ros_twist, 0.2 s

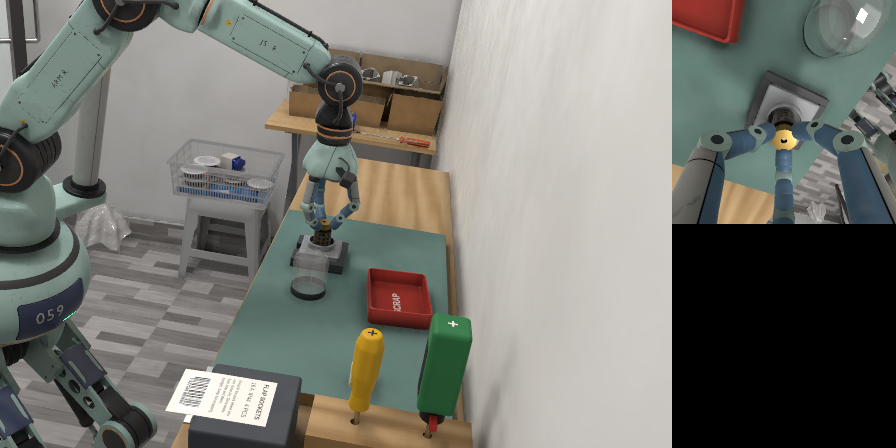R 468 240 100, 1 0 -100, -95 -31 -1, 20, tips 0 -18 146, 16 8 146, -15 9 145. Base. Camera 980 -694 606, -42 80 -43, 85 51 12

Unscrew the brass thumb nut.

twist: {linear: {x: 0.000, y: 0.000, z: 0.000}, angular: {x: 0.00, y: 0.00, z: 0.00}}
gripper: {position: 0.005}
thumb: {thumb_x: 0.000, thumb_y: -0.010, thumb_z: 0.008}
index: {index_x: 0.014, index_y: 0.011, index_z: 0.012}
middle: {middle_x: -0.016, middle_y: 0.013, middle_z: 0.011}
cmd_vel: {linear: {x: 0.000, y: 0.000}, angular: {z: 0.00}}
